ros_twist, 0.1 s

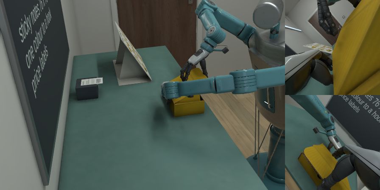R 519 6 954, 6 2 -100, 97 23 7, 96, tips 16 -14 122, 21 101 125, 4 101 125. L 657 13 865, 1 -42 -91, -3 91 -42, 26, tips 15 -26 124, 21 -68 126, 4 -67 126. Base. Camera 901 1338 1582, -8 -89 -46, -99 13 -6

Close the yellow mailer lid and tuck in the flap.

right_twist: {linear: {x: 0.023, y: -0.004, z: -0.032}, angular: {x: 0.14, y: -0.51, z: 0.01}}
right_gripper: {position: 0.086}
right_thumb: {thumb_x: -0.006, thumb_y: 0.022, thumb_z: 0.002}
right_index: {index_x: 0.000, index_y: 0.000, index_z: 0.000}
right_middle: {middle_x: 0.000, middle_y: 0.000, middle_z: 0.000}
left_twist: {linear: {x: 0.000, y: 0.000, z: 0.000}, angular: {x: 0.00, y: 0.00, z: 0.00}}
left_gripper: {position: 0.027}
left_thumb: {thumb_x: 0.000, thumb_y: 0.000, thumb_z: 0.000}
left_index: {index_x: 0.006, index_y: 0.014, index_z: -0.004}
left_middle: {middle_x: 0.000, middle_y: 0.000, middle_z: 0.000}
cmd_vel: {linear: {x: 0.000, y: 0.000}, angular: {z: 0.00}}
